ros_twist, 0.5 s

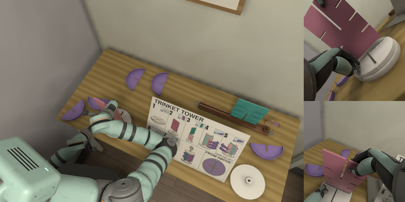R 433 -50 232, 25 35 -90, 88 -46 7, 0, tips 13 33 105, 22 44 104, 6 45 106. L 418 26 38, 47 -20 -86, -80 32 -51, 1, tips 13 -34 103, 20 -48 105, 5 -47 105. Base. Camera 1 -376 1222, 44 12 -89, 14 -99 -6

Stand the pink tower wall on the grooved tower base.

right_twist: {linear: {x: 0.012, y: 0.018, z: -0.003}, angular: {x: -0.09, y: 0.06, z: 0.00}}
right_gripper: {position: 0.000}
right_thumb: {thumb_x: 0.000, thumb_y: 0.000, thumb_z: 0.000}
right_index: {index_x: 0.000, index_y: 0.000, index_z: 0.000}
right_middle: {middle_x: 0.000, middle_y: 0.000, middle_z: 0.000}
left_twist: {linear: {x: 0.000, y: -0.001, z: 0.000}, angular: {x: 0.00, y: 0.00, z: 0.00}}
left_gripper: {position: 0.032}
left_thumb: {thumb_x: 0.000, thumb_y: 0.003, thumb_z: 0.000}
left_index: {index_x: 0.000, index_y: 0.000, index_z: 0.000}
left_middle: {middle_x: 0.000, middle_y: 0.000, middle_z: 0.000}
cmd_vel: {linear: {x: 0.000, y: 0.000}, angular: {z: 0.000}}
